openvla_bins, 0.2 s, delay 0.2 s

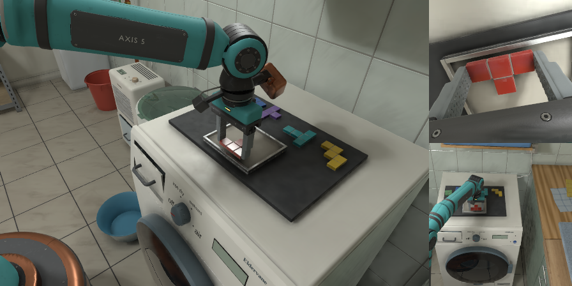R 44 3 683, -2 78 63, -64 -49 59, 73. Camera 483, 1 -78 -63

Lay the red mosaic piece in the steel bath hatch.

128 131 130 128 128 128 146
